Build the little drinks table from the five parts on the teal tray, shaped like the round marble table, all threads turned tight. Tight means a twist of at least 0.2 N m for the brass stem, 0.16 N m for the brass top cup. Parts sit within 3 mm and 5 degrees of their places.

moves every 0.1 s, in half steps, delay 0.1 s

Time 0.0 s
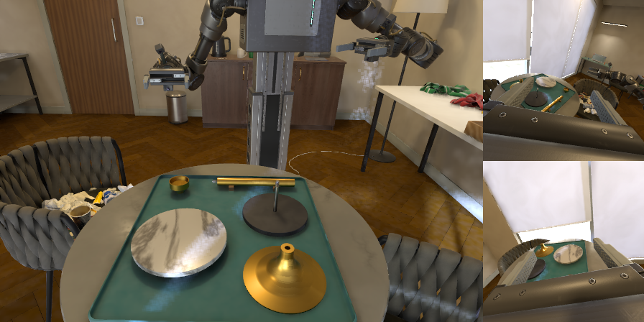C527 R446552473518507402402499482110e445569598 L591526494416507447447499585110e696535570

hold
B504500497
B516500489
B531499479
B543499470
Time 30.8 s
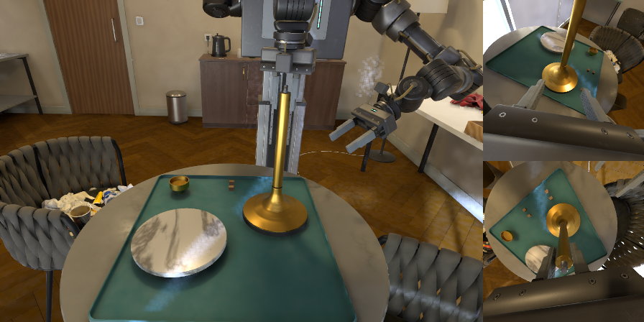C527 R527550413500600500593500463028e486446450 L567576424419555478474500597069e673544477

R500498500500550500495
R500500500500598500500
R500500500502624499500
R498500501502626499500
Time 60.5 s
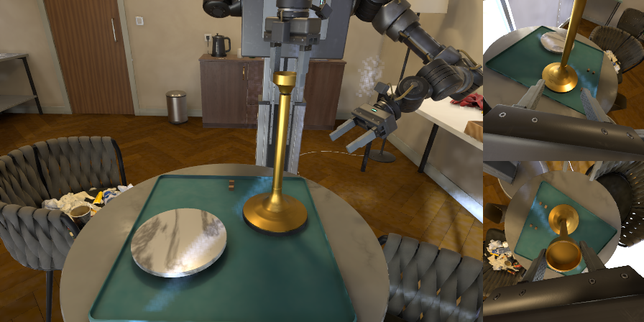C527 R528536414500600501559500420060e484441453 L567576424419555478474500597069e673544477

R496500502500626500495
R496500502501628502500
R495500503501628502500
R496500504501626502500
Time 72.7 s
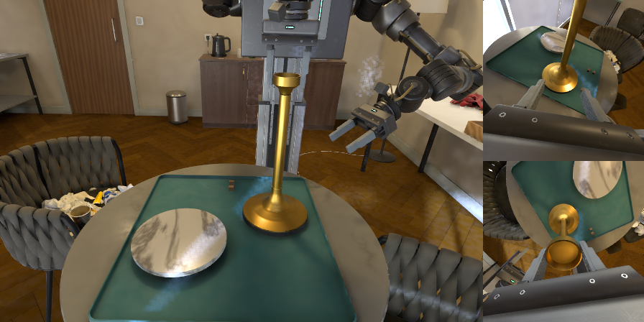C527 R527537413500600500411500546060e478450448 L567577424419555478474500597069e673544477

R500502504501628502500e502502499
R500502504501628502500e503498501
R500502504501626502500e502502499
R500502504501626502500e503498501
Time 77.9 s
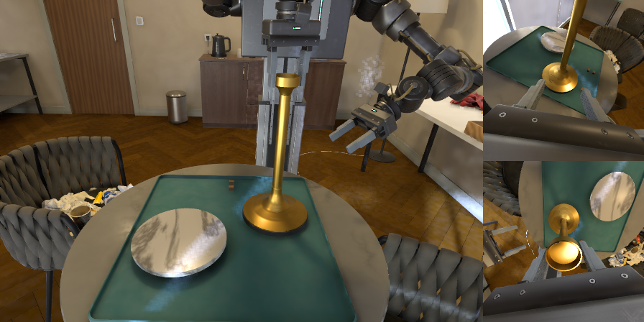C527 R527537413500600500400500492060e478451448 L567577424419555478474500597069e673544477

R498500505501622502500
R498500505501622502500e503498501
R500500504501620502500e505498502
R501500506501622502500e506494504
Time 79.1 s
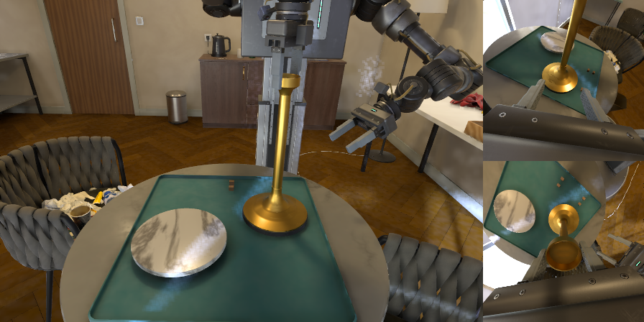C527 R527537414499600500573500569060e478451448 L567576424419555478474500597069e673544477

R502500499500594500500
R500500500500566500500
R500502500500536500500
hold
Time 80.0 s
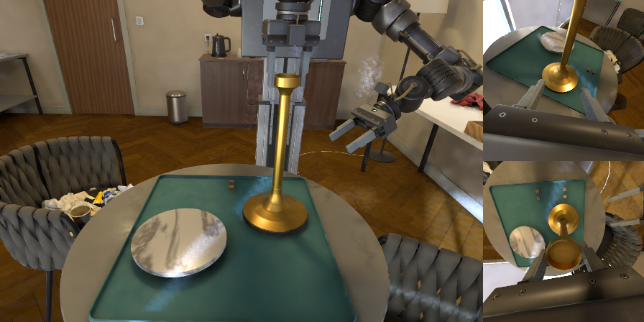C527 R527537414500600500599500515063e478453447 L567576424419555478474500597069e673544477

hold
R498484501500494500512
R499456503500484500500
R488436504500472500500e496448524
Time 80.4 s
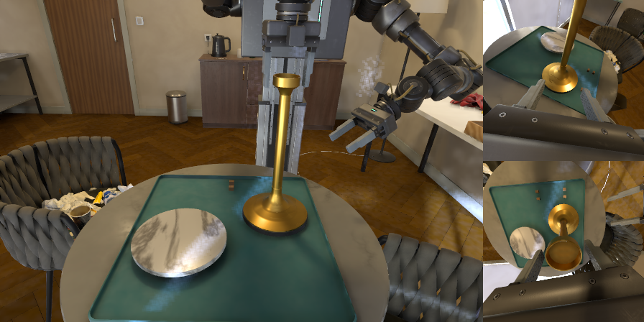C527 R527537413500600501599500515084e478452447 L567577424419555478474500597069e673544477

R467428505500460500500e483430538
R436446510500456500500e457436539
R409480514500456500500e429462533
R394512515500458500526e411488524
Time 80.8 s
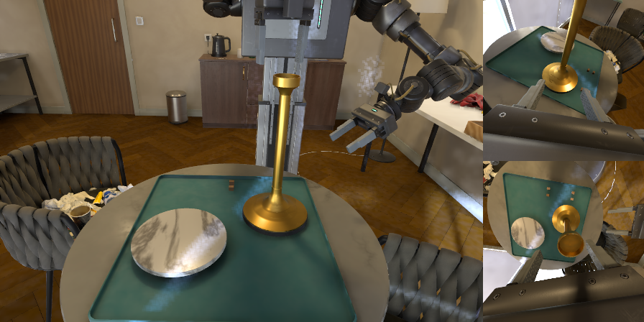C527 R521524415500600500592500539084e474440454 L568576424419555478474500597069e673544477

R391530514500458500500e407504520
R400544510488460499500e402512523
R414562507470460499500
R426576508457462499500
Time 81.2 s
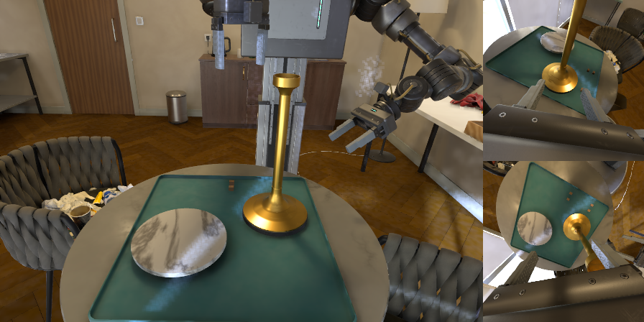C527 R498531417500600495574503567110e449441460 L567576424419555478474500597069e673544477

R434582506453464499500
R438586506453466499500
R441588503453468504500e396600521
R441586503450468507500e397622527
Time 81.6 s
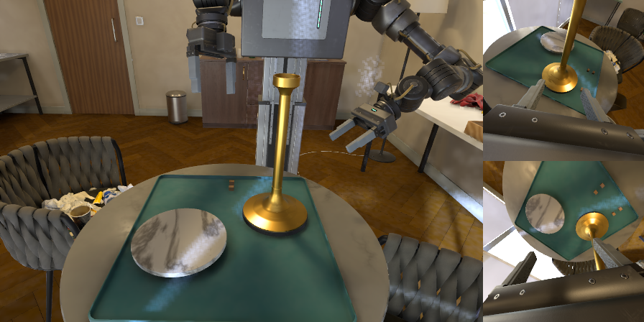C527 R486546419505594468557524578110e434450464 L567576424419555478474500597069e673544477

R442582505451470509500e388644549
R445576507454474510500
R453564505461480511500
R462554501465484511500
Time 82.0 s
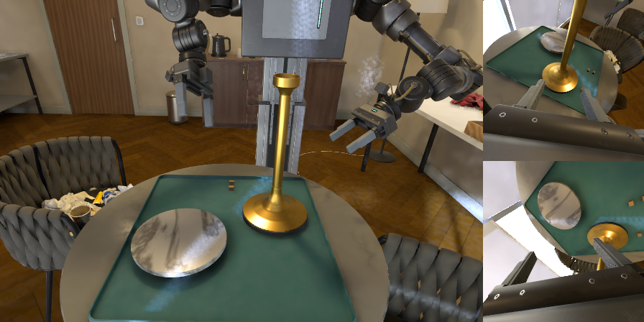C527 R475563420510580440538552576110e412478472 L567577424419555478474500597069e673544477

R469550500469484509500
R471550496470486511500
R472548494468486512500
R471552492466488513500e489606564
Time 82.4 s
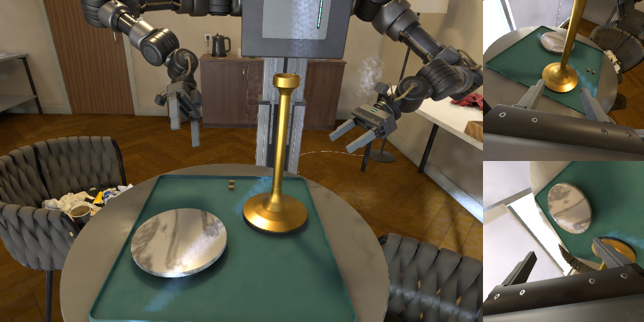C527 R468574420513566426526570567110e400500490 L567576424419555478474500597069e673544477

R474560488462486514500e508608543
R479572486455486518500e528612520
R485578483452486520500e547614499
R493576481454488521500
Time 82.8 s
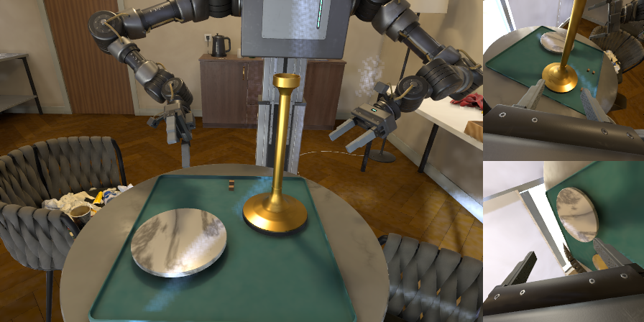C527 R463586419514548413512586550110e401520498 L567576424419555478474500597069e673544477

R500562482460492518500
R504544487471494513500
R507526492481496507500
R504510496
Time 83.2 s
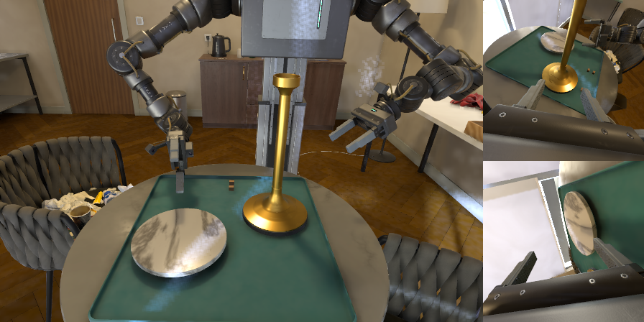C527 R462600416516524404497597524110e411540497 L567576424419555478474500597069e673544477

hold
hold
R502500499
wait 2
R502500499
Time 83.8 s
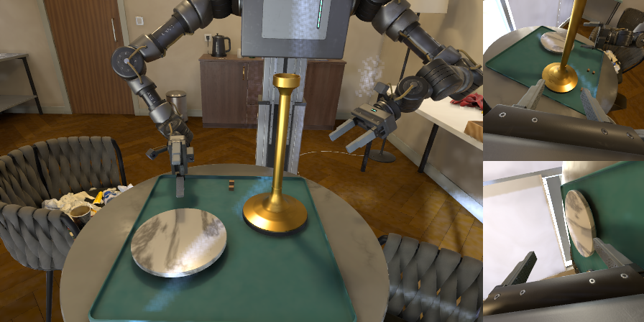C527 R462601416516522404497597522110e412541497 L567576424419555478474500597069e673544477

hold
R502498499
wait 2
R502520490
R502540481
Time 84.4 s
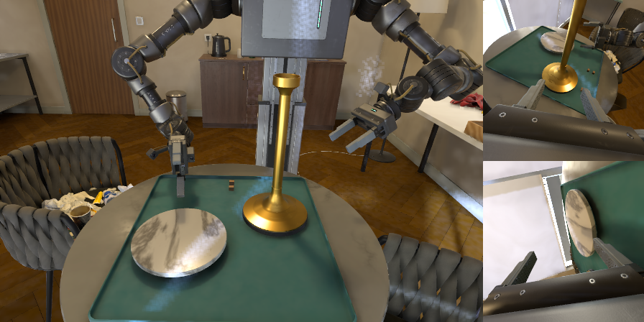C527 R463601415516522404497597522110e412541497 L567576424419555478474500597069e673544477

R506548472
R507538465
R507522456e528512470
R507508452501502502500
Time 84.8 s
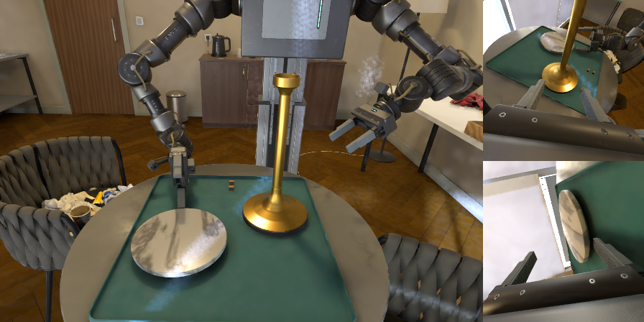C527 R464610409516522404497598522110e419547493 L567576424419555478474500597069e673544477

R509500446
R509498446
R510496444
R510498448
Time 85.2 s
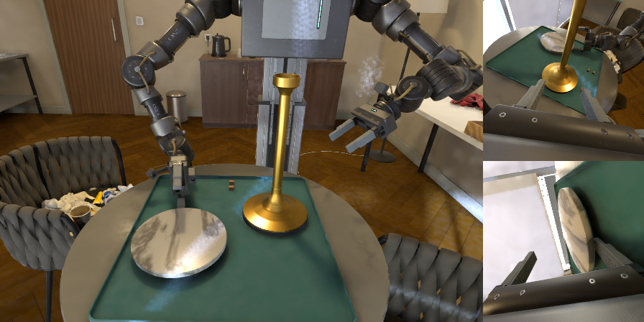C527 R465610400515523404496597523110e422547489 L567576424419555478474500597069e673544477

R508498458
R504496469500500500460
R503498483503500501460
R501500493504500500460
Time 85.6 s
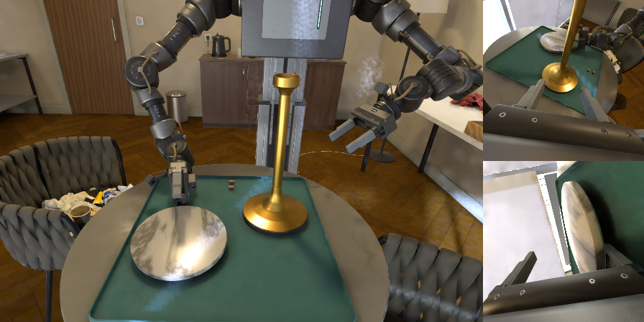C527 R466610392515523404496597523110e425547485 L567576424419555478474500597069e673544477

R502500499507498501460
R500498500507500501460
R500496500507500501460
R500496500507500501460
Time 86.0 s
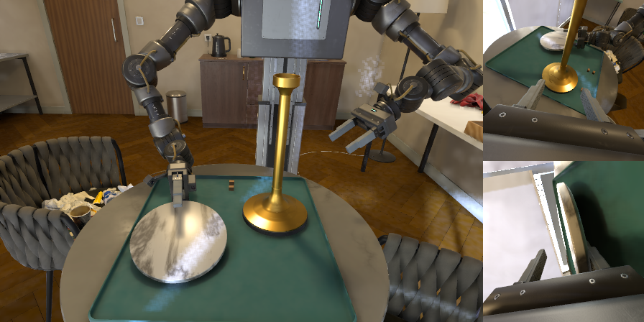C527 R467611391515527405495596527061e424546484 L567577424419555478474500597069e673544477

R500496500508500503460
R500496500507500501468
R500492500503500501500
hold
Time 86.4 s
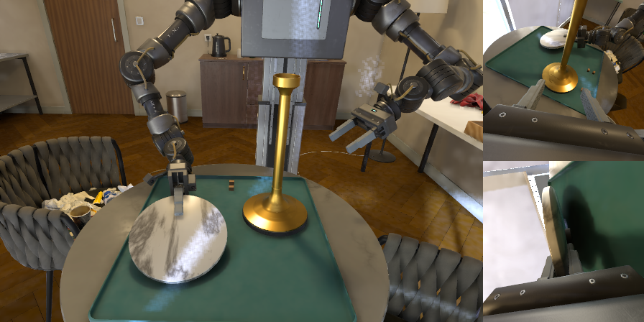C527 R466612391515533407495594533016e423543483 L567577424419555478474500597069e673544477

hold
R499468503490498498500e493492499
R498442505480494496500e485488505
R496408506467492492500e480488514
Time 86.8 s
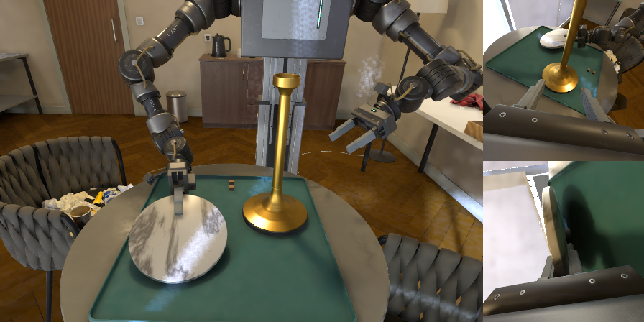C527 R466611391515534407494594533016e422542483 L567577424419555478474500597069e673544477

R496390511460490491500e482496518
R497382513457490490500e482494518
R501380511459488489500e484492513
R507378510469482491500e471468510
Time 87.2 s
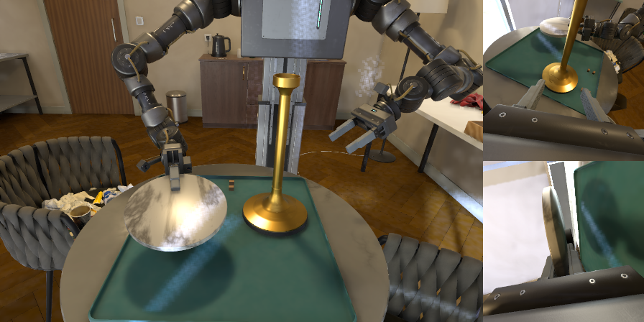C527 R466593393523514404497599514016e417538486 L567577424419555478474500597069e673544477

R512374510481476494500e455438509
R516370510487472497500e451422509
R521368510489470496500e455422513
R525366510489470496500e462424514
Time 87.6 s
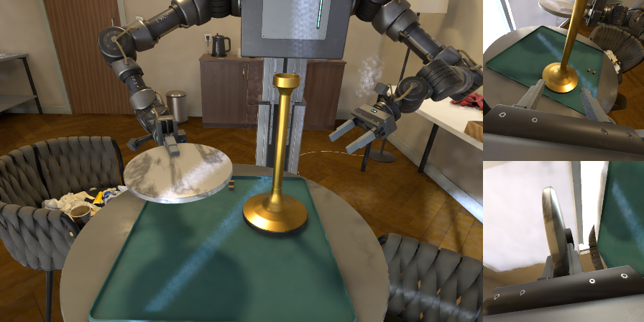C527 R467572395539504408498600504016e408525489 L567577424419555478474500597069e673544477

R522364509488472495500e470430515
R523368511490472494500e472436521
R524368512492470493500e479440517
R532370515490470494500e485448514
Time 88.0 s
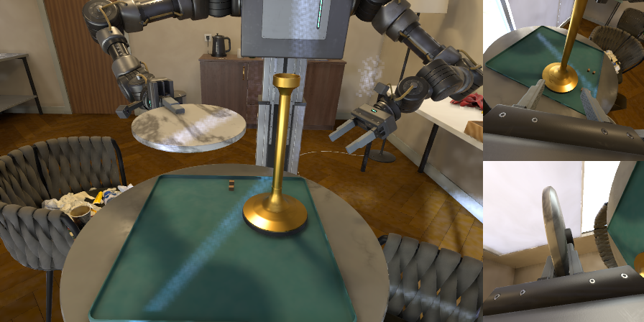C527 R472548397558504419498600503016e399508493 L567577424419555478474500597069e673544477

R541374520490468494500e492452506
R564398529492466493500e499466494
R583426537492464493500e509480478
R603460545494464492500e519498462
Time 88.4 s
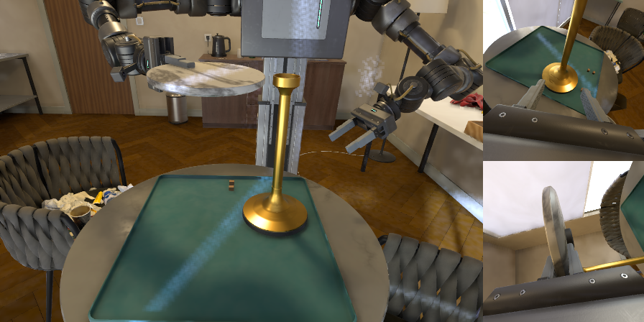C527 R482525401578503437498600502016e397495494 L567577424419555478474500597069e673544477

R609480548494464492500e525506452
R608494551495466494500e529510447
R599496546496470493500e532512448
R582494539496476493500
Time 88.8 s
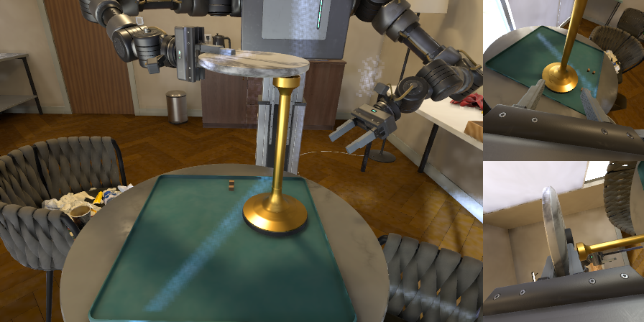C527 R501523409590503456497600501016e401495486 L567577424419555478474500597069e673544477

R566494534496482491500
R544494525496488491500
R526492516497492490500
R511490508
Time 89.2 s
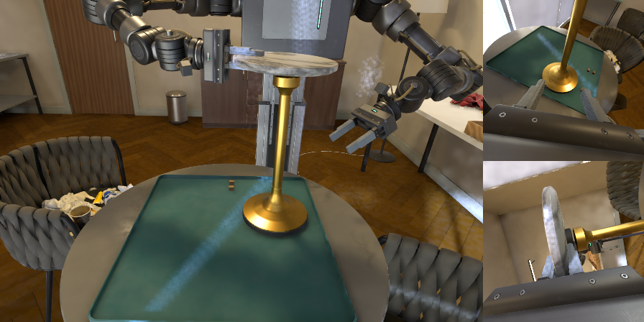C527 R516524416595503470497600501016e407496478 L567577424419555478474500597069e673544477

hold
R502488504496500491500
R502488504495500489500
R501488502496500487500
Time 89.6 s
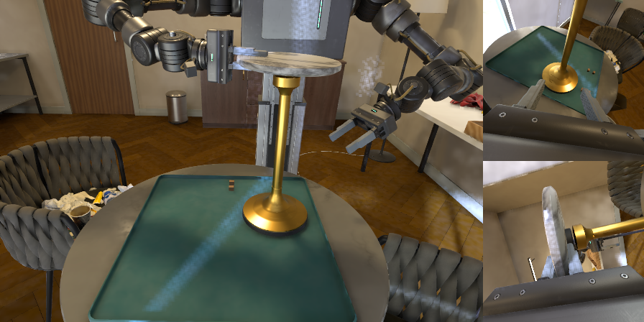C527 R516524416596503471497600501016e407496478 L567577424419555478474500597069e673544477

hold
hold
hold
hold
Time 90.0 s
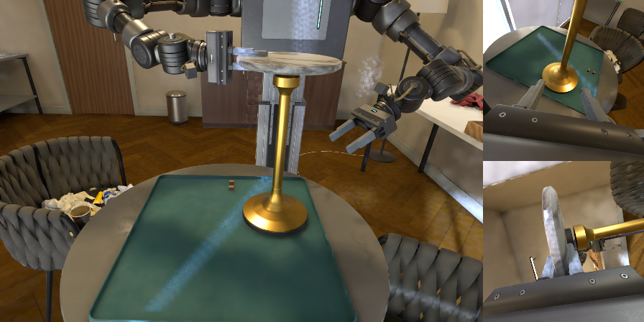C527 R516524416596500471500600500016e407497478 L567577424419555478474500597069e673544477

hold
R501486506497500490500
R502484508
hold
R501488506496500491500
hold
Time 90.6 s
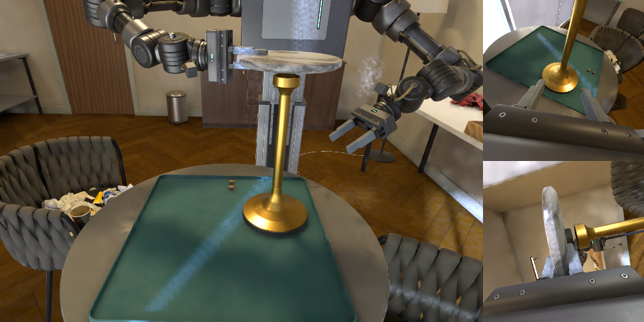C527 R516524417596500471500600500016e407497478 L567577424419555478474500597069e673544477

hold
hold
R501490502
R503492501
R503496501
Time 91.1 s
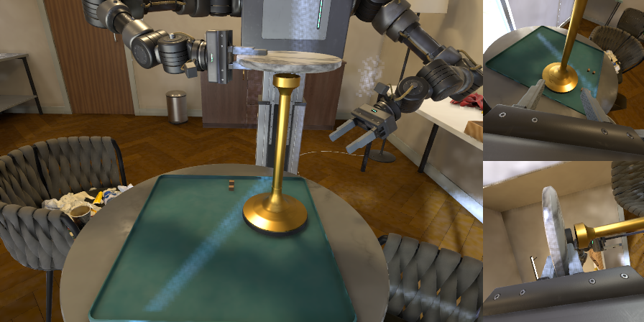C527 R516524417596500471500600500016e407498478 L567577424419555478474500597069e673544477

R501498502
R501500502
R501500502
R502502504
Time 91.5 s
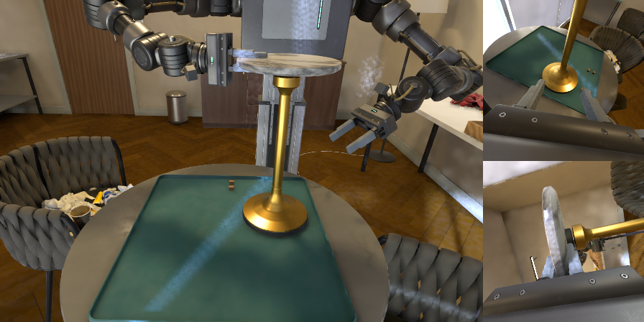C527 R516525416596499471500600500016e407499478 L567577424419555478474500597069e673544477

R502502504
R502502504
R500500504
R500500504
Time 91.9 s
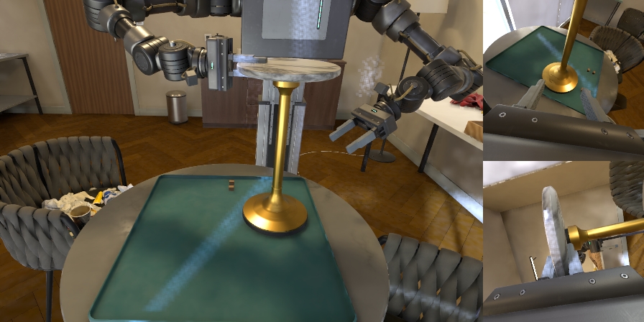C527 R516528416596500471500600500016e408500477 L567577424419555478474500597069e673544477

R502500504
R502500504
R502500504
R501502502
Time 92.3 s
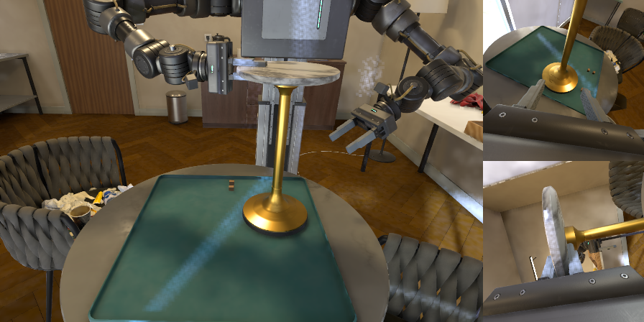C527 R516530417596498471502600499016e408502477 L567577424419555478474500597069e673544477

hold
R501494502499500494500
hold
R501494502498500496500
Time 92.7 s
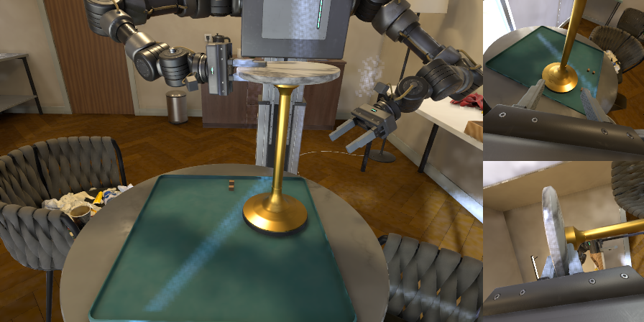C527 R516530417596497471503600499016e408503477 L567577424419555478474500597069e673544477

hold
hold
hold
R501494502498500492500
